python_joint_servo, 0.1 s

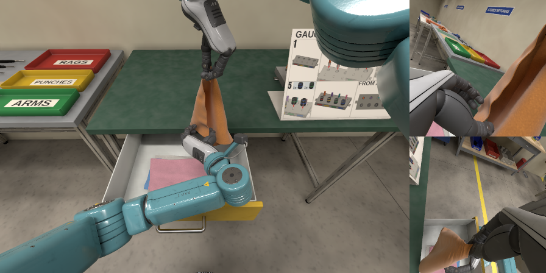R joints 130 -17 -128 33 141 -113 173, 535 -7 1109, 20 22 -96, -65 -70 -29, 0, tips 14 45 124, 22 52 126, 4 45 122. L joints 46 -2 -73 94 -44 -111 158, 536 9 919, 93 -16 -32, -17 -99 0, 35, tips 15 -22 125, 21 -72 126, 4 -73 125. Torso joints 259. Base. Head 0 49. Camera 166 0 1311, 66 0 -75, 0 -100 0
right.servo_j([2.272, -0.289, -2.228, 0.575, 2.464, -1.976, 3.019])
right.gripper.move(0.000)
right.move_thumb(0.014, 0.045, 0.124)
right.move_index(0.022, 0.052, 0.126)
right.move_middle(0.004, 0.045, 0.122)
left.servo_j([0.804, -0.028, -1.273, 1.645, -0.765, -1.942, 2.758])
left.gripper.move(0.035)
left.move_thumb(0.015, -0.022, 0.125)
left.move_index(0.021, -0.072, 0.126)
left.move_middle(0.004, -0.073, 0.125)
torso.move(0.259)
base.move(0.000, 0.000, 0.000)
head.move(0.000, 0.850)

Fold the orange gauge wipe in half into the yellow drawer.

right.move_thumb(0.019, 0.073, 0.110)
right.move_index(0.019, 0.029, 0.115)
right.move_middle(0.005, 0.041, 0.120)
left.gripper.move(0.026)
left.move_thumb(0.015, -0.026, 0.125)
left.move_index(0.021, -0.066, 0.126)
left.move_middle(0.004, -0.069, 0.126)
